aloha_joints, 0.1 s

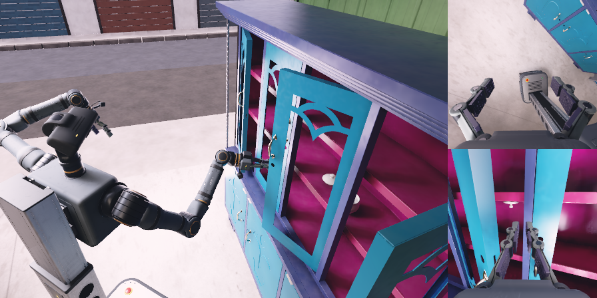R joints 33 14 91 -52 -72 50, 647 -490 1068, 47 -87 -15, 88 48 0, 13. L joints 22 103 120 115 -83 -152, 417 326 1109, 25 -21 -95, -7 -98 19, 106. Torso joints 649. Camera -333 -787 1835, 72 40 -56, 49 -87 0
[0.382, 1.804, 2.102, 2.011, -1.454, -2.654, 1.00, 0.582, 0.241, 1.590, -0.904, -1.264, 0.869, 0.12, 0.649]

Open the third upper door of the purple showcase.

[0.384, 1.800, 2.102, 2.009, -1.458, -2.653, 1.00, 0.506, 0.287, 1.528, -0.951, -1.124, 1.009, 0.12, 0.649]
